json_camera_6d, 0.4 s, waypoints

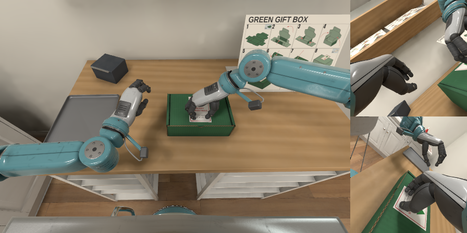R 88 -3 522, 0 58 82, -100 -3 2, 29, tips 15 24 124, 21 69 125, 4 69 125. L -94 -66 486, 22 -31 93, -15 93 34, 20, tips 15 -29 125, 21 -64 125, 4 -64 125. Base. Head 0 54. Camera 510, 0 -58 -81
{"right": {"position": [0.088, -0.003, 0.522], "rotation": [-0.037, 0.816, -0.577, -0.999, -0.030, 0.022], "gripper": 0.029, "thumb": [0.015, 0.024, 0.124], "index": [0.021, 0.069, 0.125], "middle": [0.004, 0.069, 0.125]}, "left": {"position": [-0.094, -0.066, 0.486], "rotation": [0.962, 0.220, -0.160, -0.155, 0.926, 0.344], "gripper": 0.020, "thumb": [0.015, -0.029, 0.125], "index": [0.021, -0.064, 0.125], "middle": [0.004, -0.064, 0.125]}, "base": [0.000, 0.000, 0.000], "head": [0.000, 0.950]}

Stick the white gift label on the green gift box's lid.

{"right": {"position": [0.090, -0.007, 0.515], "rotation": [-0.041, 0.815, -0.577, -0.999, -0.032, 0.026], "gripper": 0.035, "thumb": [0.015, 0.020, 0.124], "index": [0.021, 0.073, 0.125], "middle": [0.004, 0.073, 0.125]}, "left": {"position": [-0.093, -0.066, 0.487], "rotation": [0.962, 0.220, -0.160, -0.155, 0.926, 0.343], "gripper": 0.020, "thumb": [0.015, -0.029, 0.125], "index": [0.021, -0.065, 0.125], "middle": [0.004, -0.064, 0.125]}, "base": [0.000, 0.000, 0.000], "head": [0.011, 0.946]}
